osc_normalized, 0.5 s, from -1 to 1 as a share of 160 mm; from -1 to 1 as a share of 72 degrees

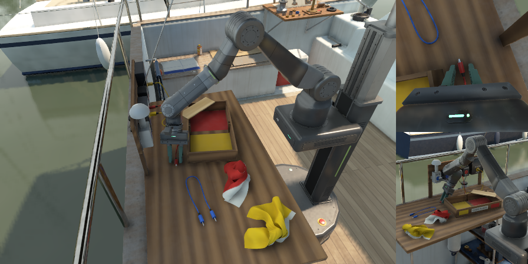R 691 95 16, 11 44 -89, 97 -25 0, 32. Base. Camera 674 789 765, -9 -74 -66, -98 17 -5

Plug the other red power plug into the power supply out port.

[0.001, -0.002, 0.032, 0.000, 0.000, 0.000, 1.00, 0.000, 0.000, 0.000]
